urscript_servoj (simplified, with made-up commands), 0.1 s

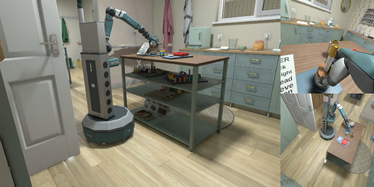R joints 35 7 118 11 39, 523 -282 925, 40 19 -90, 42 -91 0, 47, tips 14 13 124, 21 74 126, 3 76 126. Torso joints 459. Base. Camera -1295 -1372 1050, 77 55 -30, 57 -82 -4
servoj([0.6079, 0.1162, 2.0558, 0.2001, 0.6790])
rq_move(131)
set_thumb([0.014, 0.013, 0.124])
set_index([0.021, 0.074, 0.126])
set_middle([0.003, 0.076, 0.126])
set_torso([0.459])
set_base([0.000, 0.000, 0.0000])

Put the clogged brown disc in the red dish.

servoj([0.6098, 0.0536, 1.9916, 0.3235, 0.6778])
rq_move(170)
set_thumb([0.016, 0.029, 0.122])
set_index([0.021, 0.062, 0.123])
set_middle([0.004, 0.069, 0.124])
